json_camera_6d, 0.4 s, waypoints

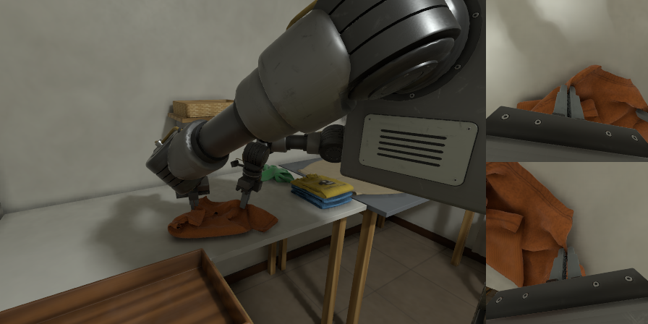R 3 159 949, -21 90 38, 46 -26 85, 5. L -176 157 914, -5 76 65, 97 -12 21, 3. Base. Camera 1234, 0 -96 -29
{"right": {"position": [0.003, 0.159, 0.949], "rotation": [-0.863, -0.354, 0.360, 0.460, -0.256, 0.851], "gripper": 0.005}, "left": {"position": [-0.176, 0.157, 0.914], "rotation": [-0.236, -0.641, 0.731, 0.970, -0.117, 0.211], "gripper": 0.003}, "base": [0.000, 0.000, 0.000]}

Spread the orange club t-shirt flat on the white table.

{"right": {"position": [0.007, 0.125, 0.938], "rotation": [-0.903, -0.357, 0.238, 0.365, -0.346, 0.864], "gripper": 0.006}, "left": {"position": [-0.172, 0.134, 0.902], "rotation": [-0.070, -0.663, 0.746, 0.994, 0.015, 0.106], "gripper": 0.000}, "base": [0.000, 0.000, -0.001]}
